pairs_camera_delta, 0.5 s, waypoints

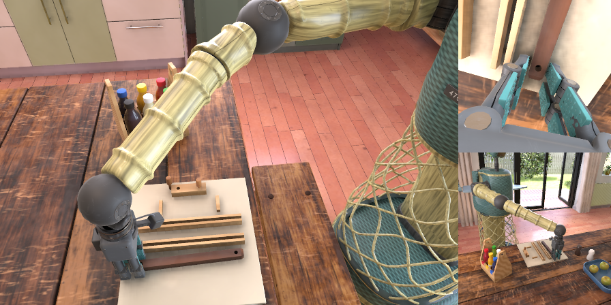R -208 240 762, 0 70 71, 13 71 -69, 27. Camera 741, 0 -70 -71

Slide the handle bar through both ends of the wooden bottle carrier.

position x=+0 y=+0 z=+0 grip=-27
